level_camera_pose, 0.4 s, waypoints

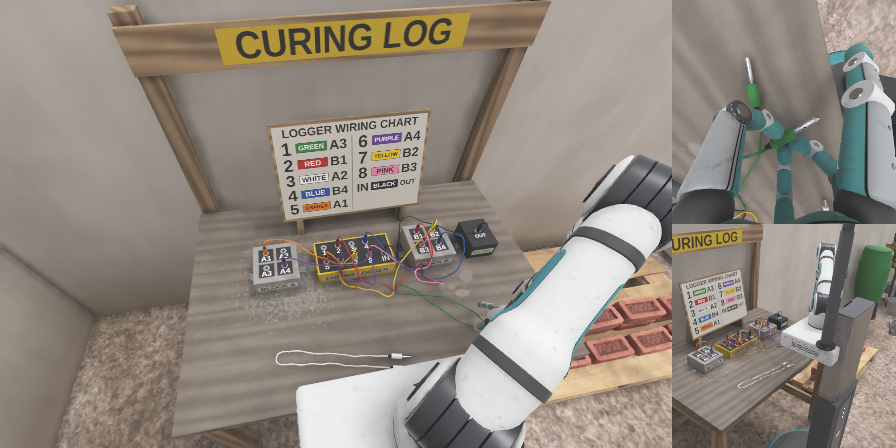R 463 934 350, 0 100 0, -92 0 -38, 12, tips 0 -14 131, 98 -32 141, 8 11 131, -8 11 131, -99 -32 140. Base. Camera 976, 0 76 64, 100 0 0
R616734338500600500408500462012t500500500i500500500m500500500r500500500l500500500 B500500500

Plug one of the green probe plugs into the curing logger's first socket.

R602714338500600500400500493000t500505497i495501502m498496497r502496498l506501503
